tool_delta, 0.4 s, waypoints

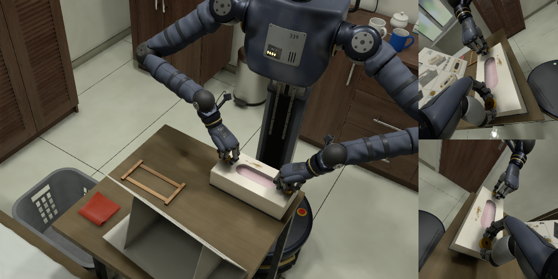R 119 1096 1074, 0 100 1, 74 0 -67, 22, tips 15 28 124, 24 65 125, 7 65 125, -10 41 57, -22 41 52. L 318 1097 946, 1 100 0, 97 -1 -26, 22, tips 16 -28 124, 23 -65 125, 6 -64 125, -10 -41 57, -21 -41 51. Base. Camera 1974, 4 69 73, 100 -5 0

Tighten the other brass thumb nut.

R500502501500499599485t501514496i499495498m500494498r499501499l500500500 L499499500500500599486t499486496i499507498m500507497r499498499l500499499 B500500500
